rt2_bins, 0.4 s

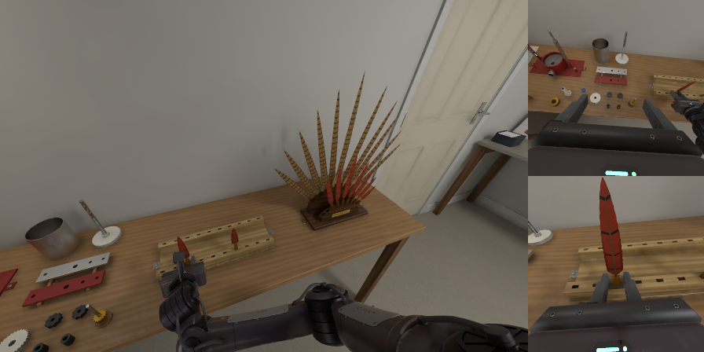R 552 85 51, 87 0 -50, 0 -100 0, 26. L 387 419 326, 71 0 -71, 0 -100 0, 100. Base. Head -20 35. Camera 136 -27 646, 77 -28 -58, -34 -94 0

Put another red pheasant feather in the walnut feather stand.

0 128 128 128 128 128 128 238 128 128 128 128 128 128 22 128 128 128 128 128
